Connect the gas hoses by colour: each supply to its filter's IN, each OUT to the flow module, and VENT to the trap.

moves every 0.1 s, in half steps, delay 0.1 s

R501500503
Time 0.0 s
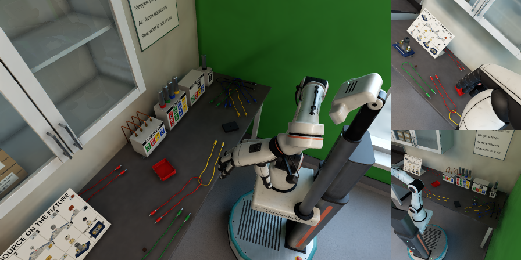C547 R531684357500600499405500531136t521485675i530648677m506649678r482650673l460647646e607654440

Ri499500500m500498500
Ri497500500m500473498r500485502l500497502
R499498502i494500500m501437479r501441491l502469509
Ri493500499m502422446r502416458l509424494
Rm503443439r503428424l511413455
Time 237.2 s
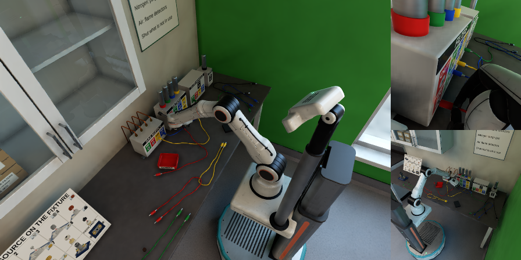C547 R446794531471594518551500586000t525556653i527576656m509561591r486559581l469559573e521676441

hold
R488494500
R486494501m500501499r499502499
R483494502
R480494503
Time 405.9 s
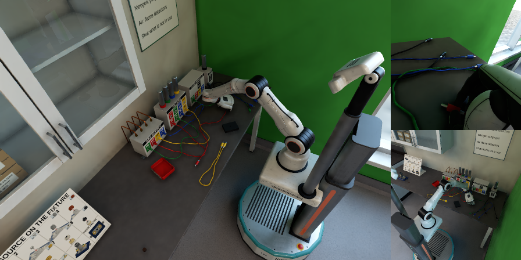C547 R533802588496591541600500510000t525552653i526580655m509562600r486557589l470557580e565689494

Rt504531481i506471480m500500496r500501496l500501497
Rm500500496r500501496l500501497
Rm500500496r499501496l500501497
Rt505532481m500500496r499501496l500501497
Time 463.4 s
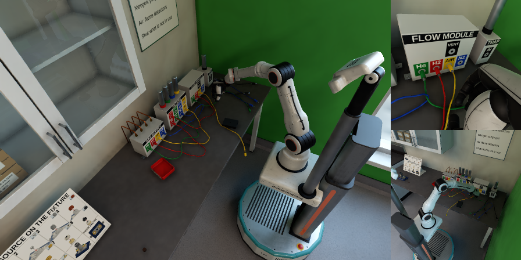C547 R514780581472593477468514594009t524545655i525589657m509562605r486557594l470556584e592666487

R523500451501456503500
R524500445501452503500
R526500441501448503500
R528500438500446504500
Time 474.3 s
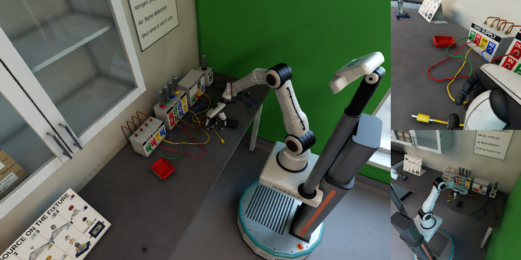C547 R513791512508592461402500478009t525545655i525589657m509562605r486557594l469555585e586667486

hold
hold
R509502484500498500500
R518504469500496500500
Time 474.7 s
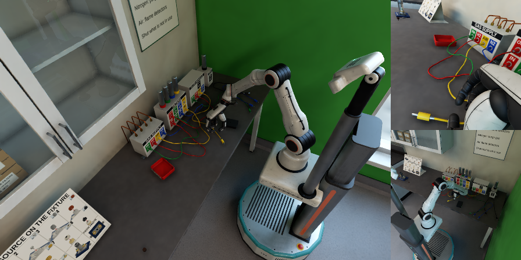C547 R513792512508592461402500478009t525545655i525589657m509562605r486557594l469555585e586668487

R523506460502496501500
R522506462502494501500
R523510460501494498500
R521512463501494498500
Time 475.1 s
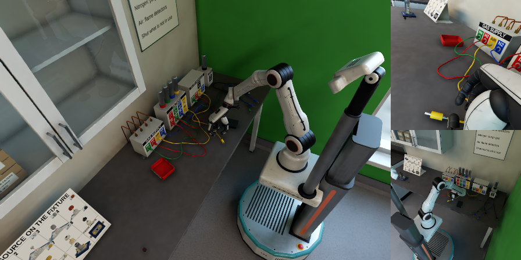C547 R518794504510592462403500474009t525545655i525589657m509562605r486557594l469555585e588665482

R517520470
R512528479498498499500
R507532488
R503528495500498500500
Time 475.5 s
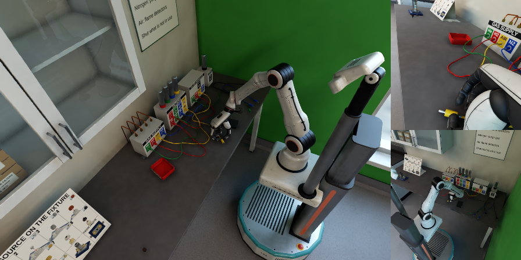C547 R521799498512592462404501472009t525545655i525589657m509562605r486557594l469555585e586666483

R503514499
R502502501
hold
Rt499500500
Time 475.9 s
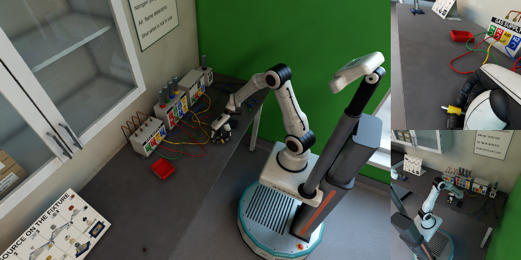C547 R521802498512592462404500471008t525545654i525588656m509562605r486557594l469555585e586667484

Rt499502500i500498500
Rt499504500i500495500
hold
Rt500503500i501495500
Rt500503500i501495500
R501502498
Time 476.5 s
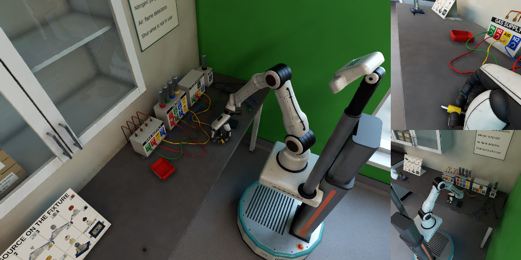C547 R521802498512592462404500471002t525549654i526583656m509561605r486557594l469555585e586667484

Rt500499500i500499500
Rt501510495i502489494m500500498r500501498l501501498
Rt503523488i504478486m500500496r500500496l501501496
Rt504532481i506471479m500500495r500500496
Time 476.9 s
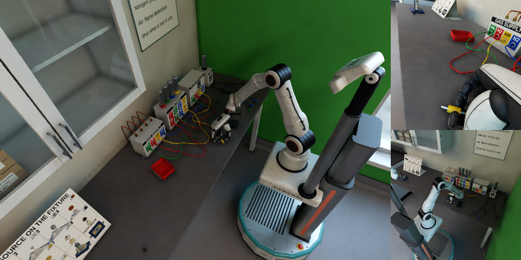C547 R521802498512592462404500471000t525551653i527580655m509561603r486557592l470556583e585667484

Rt504528484i505475483m500500495r500500496l501501496
Rt504530482i505473482m500500495r500500496l501501496
Rt503527485i505476485m500500496r500500496
Rt502523487i504479487m500500496r500501496l500501497
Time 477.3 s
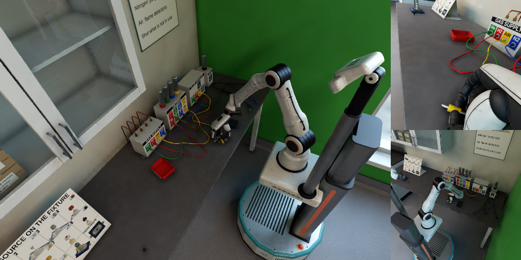C547 R521802498512592462404500471000t525552653i526579655m509562597r486557588l470557579e585667484

Rt502521489i504481489m500500496r500501496l500501497
Rt503524486i505478486m500500496r500501496l500501497
Rt504527484i505475484m500500496r500501496l500501497
Rt504530481i506473481m500501497l500501497
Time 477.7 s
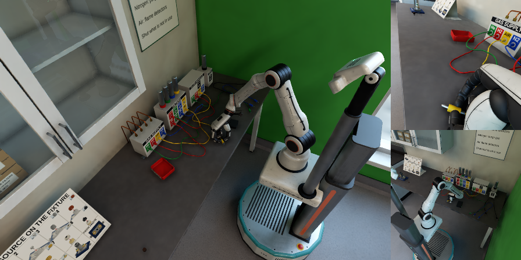C547 R521802498512592462404500471000t525552653i526579655m509562592r486558582l470558574e585667484

Rm500501497r499502498
R503494499m500502498r499502498
R503470499t504530482
R500442500t503526484i505475484m500502499r500502498l500501499
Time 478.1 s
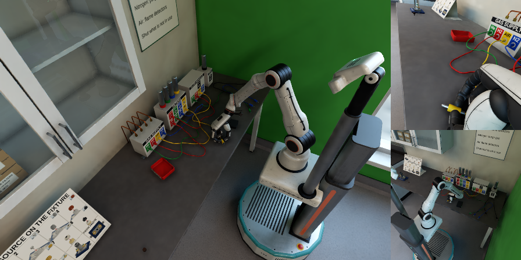C547 R522802498512592462404501471000t525552653i526580655m509563589r486560580l469559572e586666484

R489412503500504500500t502522487i504479487m500501498r500502498l500501498
R475400507500508500500t503520489i504481489l500501499
R455402514500512500500t503524486i504478486m500500499
R440412521500518500500t503527484i505475484m500500501l501499501
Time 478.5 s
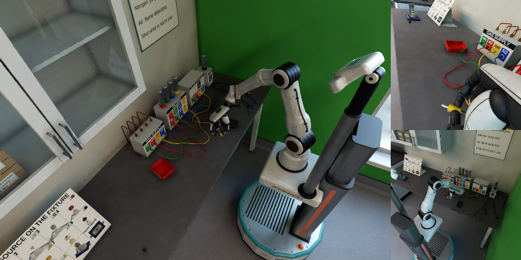C547 R516780499509592462403500477000t525552653i526580655m509565587r486561578l468560571e592659474

R430414527500524500500t504530481i506473481
R430418527500532500500r500500501
R431420532502544501500t504532480i506470480
R437424533503554502500
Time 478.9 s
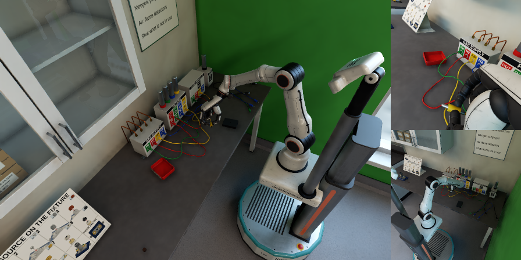C547 R500762506501592461400501501000t525552653i526580655m509565588r486561579l469559572e595656468

R448430535505558503500
R456438533506560501500
R467452530507556499500
R473460528506554501500
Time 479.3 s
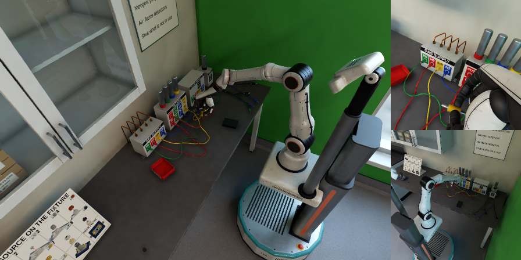C547 R489750512487593466408501538000t525552654i526579656m509565588r486561579l469559572e599654461

R481470526504550500500
R487480523504544500500
R490484522504540500500
R492488523503538499500
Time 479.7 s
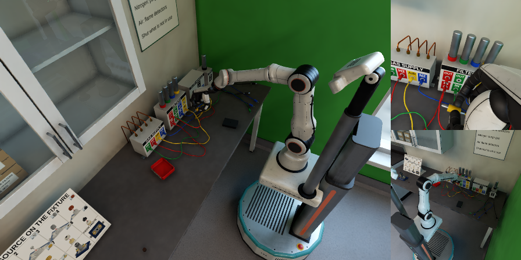C547 R484744518476593474427500568000t525552654i526579656m509565588r486561579l469559572e603652455

R496492523503536499500
R499496522504536498500
R500498521504536498500
R502502522503536499500
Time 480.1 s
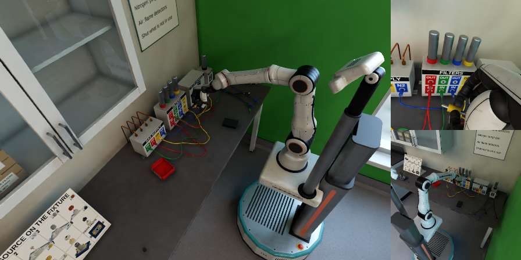C547 R482743524470594483452500587000t525552654i526579656m509565588r486561579l469559572e603651453

R505506524503538499500
R505510524503538499500
R507514529501542498500
R509520533502548497500
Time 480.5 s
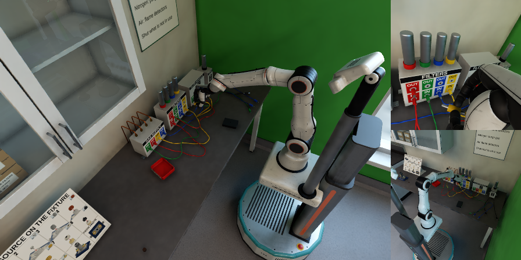C547 R483744530466594492480501598000t525552654i526579656m509565588r486561579l469559572e600652453

R511526541502554497500
R509534549503558499500
R510552559503560499500
R509568565501558498500
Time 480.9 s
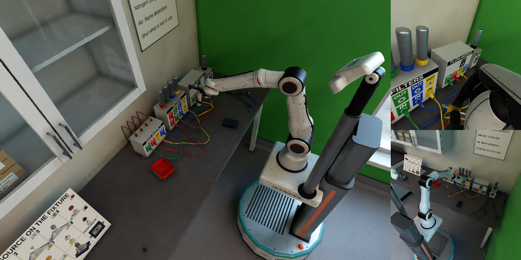C547 R484751542465594507522500598000t525552654i526579656m509565588r486561579l469559572e589656458

R499580571501550498500
R484582573502538497500
R461578568502526497500
R437566558
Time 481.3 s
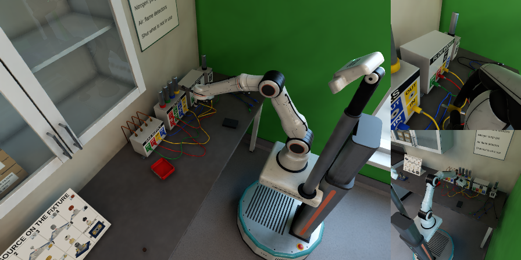C547 R481766556470594516548500588000t525552654i526579656m509565588r486561579l469559572e575664466

R432548547
R444530537502500501500
R467514522
R488506509
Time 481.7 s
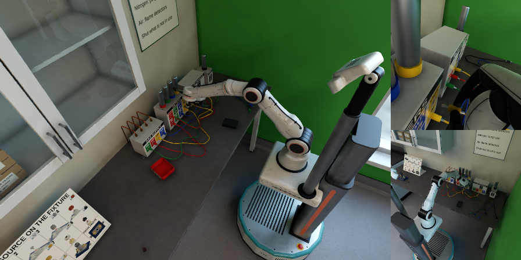C547 R467775566471594517551500586000t525552654i526579656m509565588r486561579l469559572e558681476

hold
R503500499t504529482i506473483r499501499
Rt503525485i505476486m500501497r499501497l500501498
Rt502522488i504480489
